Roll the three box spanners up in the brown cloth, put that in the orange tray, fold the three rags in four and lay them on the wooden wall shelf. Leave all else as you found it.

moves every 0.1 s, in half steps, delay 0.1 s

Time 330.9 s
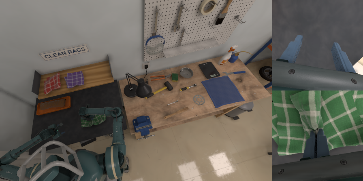C562 R381800334500600500597500525002e454732323 L323781308491593537546536419060e272723237

R500522500
R500514500
hold
hold
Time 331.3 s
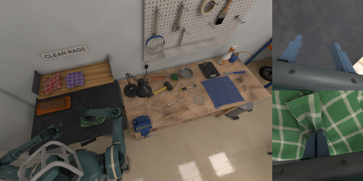C562 R381804334500600500597500525002e453734323 L323781308491593537546536419060e272723237

hold
R500500500500500500516
hold
hold
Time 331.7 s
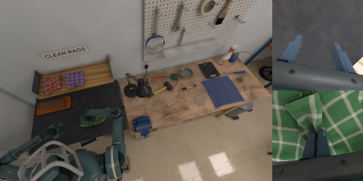C562 R381805334500600500597500525013e453734323 L323781308491593537546536419060e272723237

hold
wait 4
R500496500
R500486500
R500470500500504500500
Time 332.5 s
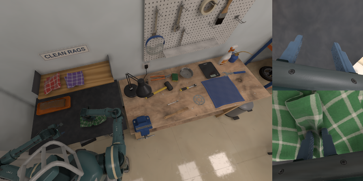C562 R381804334500600500597500525018e453734323 L323781308491593537546536419060e272723237

R502454499500506500500
R506448500500510500503
R506450500498512500500
R509458498498518500505 L502500500500500500485
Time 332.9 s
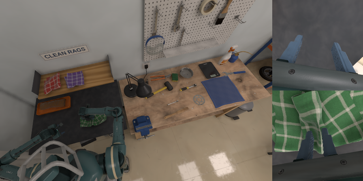C562 R382796334500600500598500521018e455729323 L323781308491593537546536419060e272723237

R515472498500524500500 L504500501498500500500
R519482499500528500500 L510500502496502499500
R519488497500532500500 L515500506496502499500
R519490497500532500504 L521500507494504500500
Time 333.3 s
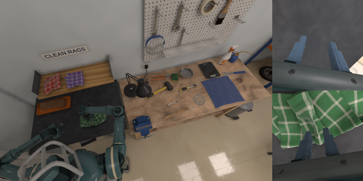C562 R384789333500600500600500504023e458726324 L324781308492593535546535418045e273723238

R519490499500532500500 L525502508492506500500
R519488497498532500500 L529502509490506500500
R519488497498532500500 L529502509490506498500
R519488497500530500503 L531500510492506498500
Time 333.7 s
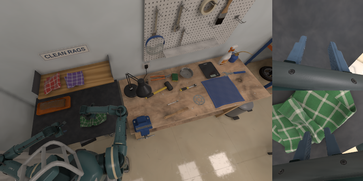C562 R389786332500600500598500479027e463725324 L329782310493595530543530415045e275724246

R519488499500532500500 L529500509492506500500
R519490497500532500500 L531502510490506500500
R519492497500532500500 L531502510490506498500
R519494497500530500504 L528500511490506498500
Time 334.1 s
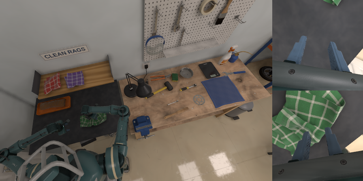C562 R394783332500600500589500454030e468724324 L337782312496597523538522410045e279725256

R519496499498530500500 L529500509492506500500
R517500498498532500500 L529502509492506500500
R517502498500532500500 L531502510490506500500
R517500498500532500504 L529502509490506498500
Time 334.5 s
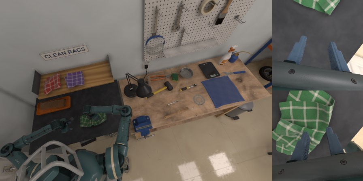C562 R397783331500600500575500434034e472724323 L343782314497599516534516407045e283725264

R517500498500532500500 L529502509492506498500
R517500498500532500500 L529502509490506500500e524494535
R517500498500532500500 L531500510490506500500
R519500499498532500503 L528500511492506498500
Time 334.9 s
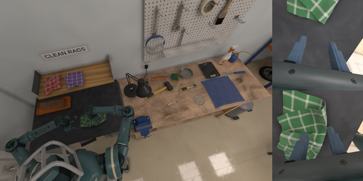C562 R401783331500600500559500419038e475724323 L349783316498600509530509405045e287725270

R519500499498530500500 L529500509492506498500
R516500500500530500500 L527500509492506500500
R516500500500530500500 L523500508492504500500
R513500499500524500504 L515500506494504499500
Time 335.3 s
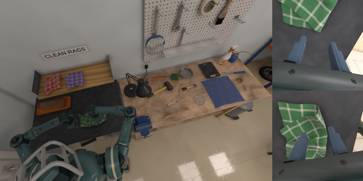C562 R405783330500600500538500407041e479724322 L355783318499600503526503403045e292725276

R509500498500516500500 L510502502
R504500499500510500500 L506502501
hold
hold
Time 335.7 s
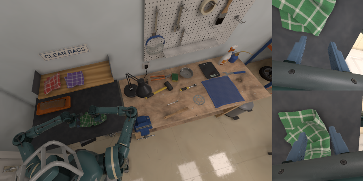C562 R407783330500600500524500403045e481725321 L358783319500600500524500403045e294725278

hold
R500504500500496500497 L500504500500504500497
R500508500500490500500 L500510500498510500500
R500516500500482500500 L501518502498518500500
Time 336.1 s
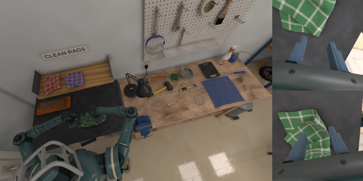C562 R407783330500600500526500404042e481725321 L358783319500600500522500402042e294726278

R500524498500476500500 L501524504500526500500
R500528498500472500500 L501528504500528500500
R500528498500472500500 L501530502500528500500
R500530500502476500500 L501532502500526500500
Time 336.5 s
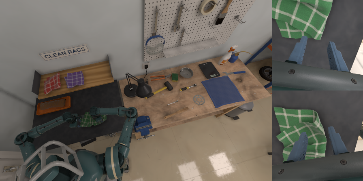C562 R407789330500600500544500410042e481727321 L358789319500600499503499400042e295728279

R500534500502480500500 L501534502500520500500
R500536498500486500500 L501538502500512500500
R499536498 L500538502500506500500
R500536500500498500500 L498538500500504500500
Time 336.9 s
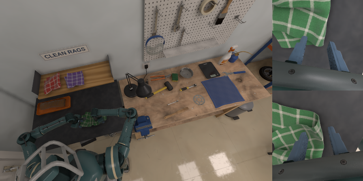C562 R407796330500600500555500417042e481730321 L359797320500600499490499400042e296731279

R500534500 L500536500
R500526500 L500528500
R500518500 L500516500
Le501496502
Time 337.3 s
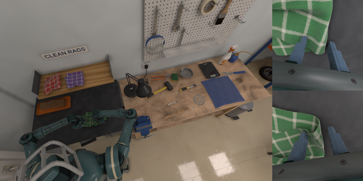C562 R407803330500600500556500417042e480734321 L358803320500600500489500401042e297735279

L500502500
L500500500
hold
R500500500500500500493 L500500500500500500493
hold
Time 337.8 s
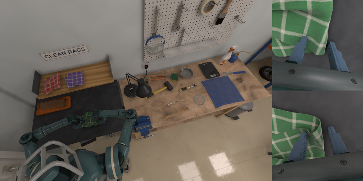C562 R407803330500600500556500417042e480734320 L358804320500600500489500401042e297735279

hold
hold
R500500500500500500493 L500500500500500500493
hold
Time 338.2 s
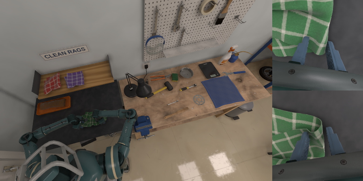C562 R407803330500600500556500417035e480734320 L358804320500600500489500401035e297735279

hold
hold
R500500500500500500493 L500500500500500500492
hold
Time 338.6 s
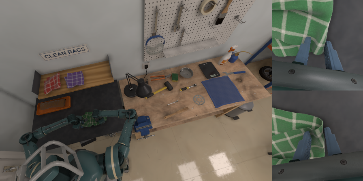C562 R407803330500600500556500417024e480734320 L358804320500600500489500401024e297735279

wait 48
R500500500500500500492 L500500500500500500493
hold
hold
hold
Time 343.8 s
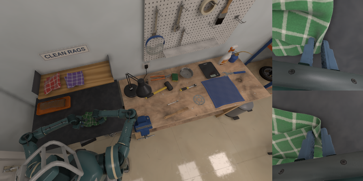C562 R407803330500600500556500417013e480734320 L358804320500600500489500401013e297735279

R500500500500500500493 L500500500500500500493
R500500500500500500493 L500500500500500500493
hold
R500500500500500500495
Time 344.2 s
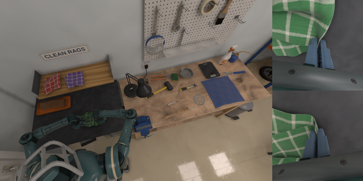C562 R407803330500600500556500417003e480734320 L359804320500600500489500401005e297735279

hold
hold
hold
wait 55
R500494502500502500500e500492502 L498496500500496500500
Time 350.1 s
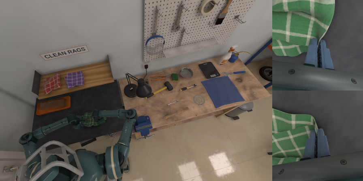C562 R407803330500600500556500417003e480734320 L359804320500600500489500401005e297735279

R500486506502506500500e497486503 L498486500502492500500
R501474511504510501500 L496472501506488501500
R503466513506514501500 L495460503508486502500
R501460519510516502500 L494456509510484502500
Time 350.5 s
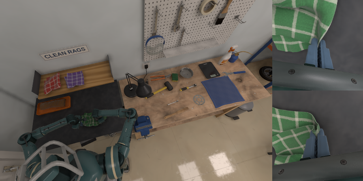C562 R407799331499600502551502414003e480732321 L358799320499600503496503400004e296733279

R500458523510518502500 L493454513510484500500
R500456525509516504500 L491454518510484500500
R498456526511514505500 L490456522512484501500
R497458528513514505500 L489458526514486501500
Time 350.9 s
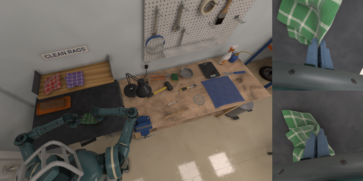C562 R407790336497599510540510409003e482727321 L356789324498599510508511401004e294729278

R499458529513514505500 L489458528514488503500
R498460532511514505500 L488460530512488503500
R495464536511510505500 L490464532512490501500e500478502
R493468537512508503500 L489468536512492501500
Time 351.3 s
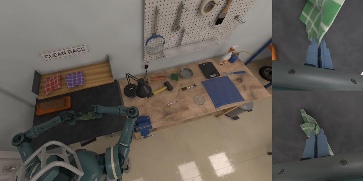C562 R407781343495598520530520407003e483723321 L354780330495598520517520404004e293725278

R492468539514506503500 L486470538512494503500
R492470541513504505500 L488470540512496503500
R491472543511504505500 L489470543514496501500
R491474545512504503500 L489474545512496501500
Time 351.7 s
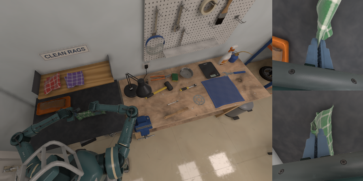C562 R405774352493596529525529408003e482720321 L351774338493596528521529407004e294722279

R491480545512502503500 L487480544512498503500
R490486547511502505500 L486486546510498502500
R488492547509502504500 L488490547510500502500
R488496547508500502500 L488496547510500502500
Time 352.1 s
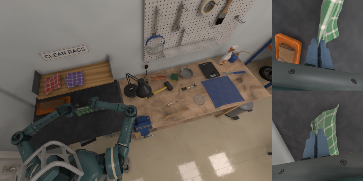C562 R403770362491593536522537410003e480719322 L348770348491593536522537410004e295720280

R489500545508500502500 L487500544508500502500
R492500533506500501500 L490500532506500501500
R495500519504500501500 L495500519
R496500509 L498500510
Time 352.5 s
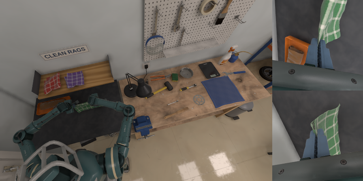C562 R401769371490591540522542412003e477719323 L346769357490591540522542412004e298721282

hold
R500500500
hold
hold
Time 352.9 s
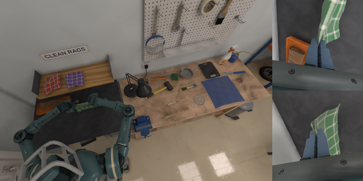C562 R400770371490591541522542412003e476719323 L346769358490591541522542412004e298721282

hold
hold
hold
hold
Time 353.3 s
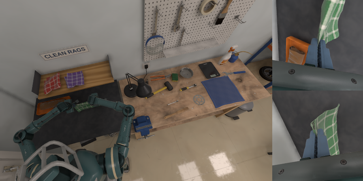C562 R401770371490591541522542412003e476719323 L346769357490591541522542412004e298721282

hold
hold
hold
hold
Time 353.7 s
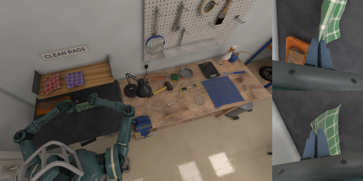C562 R401769371490591541522542412003e476719323 L346769357490591541522542412004e298721282

hold
hold
hold
hold
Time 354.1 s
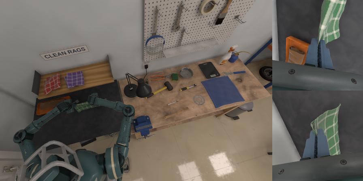C562 R401769371490591541522542412003e476719323 L346769357490591541522542412004e298721282

hold
R503504497502500500500 L501504496502500500500
R504508491506500501500 L502508490504500501500e493496494
R506516483508500502500 L504516484508500502500
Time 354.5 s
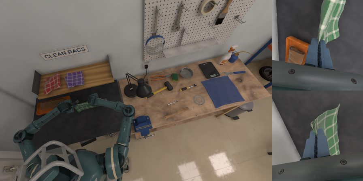C562 R401770371490590542522543412003e477720323 L346770357489590541522543412004e298721282

R508520477510500502500 L505520479512500501500
R510522476512500503500 L507524473512500501500
R511522472510500502500 L505522470510500502500
R510522468508500502500e518508494 L508520469508500502500
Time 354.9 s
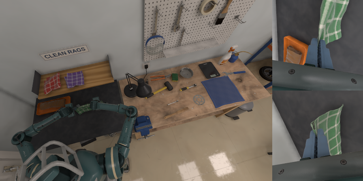C562 R403775366488587548521550416003e481722322 L347774352488587548521550416004e295722279

R508520467508500502500e518506494 L508520467508500502500
R509520465508500502500e518508494 L509520465508500502500
R509520465506500501500 L509520465506500501500
R510520468504502501500 L508520467506500501500
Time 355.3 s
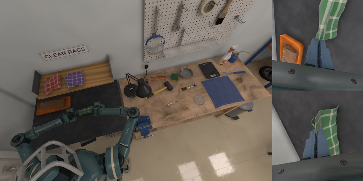C562 R405779358487584553520555419003e485724320 L349779344487583554521555419004e292725277

R508522467504502501500 L508520467
R508522467506500501500 L508522467503500503500
R508524467506500501500 L508524469506500501500
R510524469504500501500 L508524469
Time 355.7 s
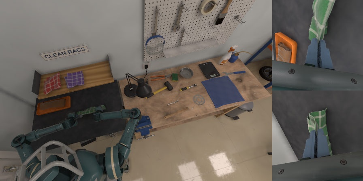C562 R407784351486581557519558421003e488727319 L351783337486581557520558421004e291728275

R508524469504500501500 L508526469502500500500
R508526469 L508528469
R508528469 L510528469502500500500
R507528471 L507528471
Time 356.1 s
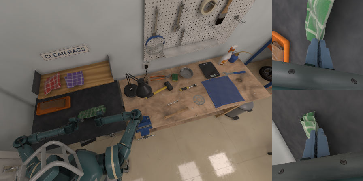C562 R408790343486580558519560422003e489732318 L353790330486580559520560423004e290733273

R507530471 L508530469
R507530471 L507528471
R507530471 L507530471
R507530471 L507530471e504514499
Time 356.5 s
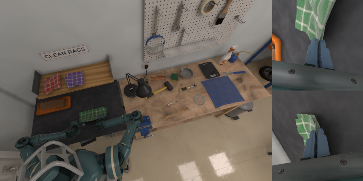C562 R410796337486580558519560422003e490735317 L354795324486580559520560423004e291737272

R508528469 L507528471
R507526471 L507526471
R507524471e499512498 L507524471
R505516479 L505516479
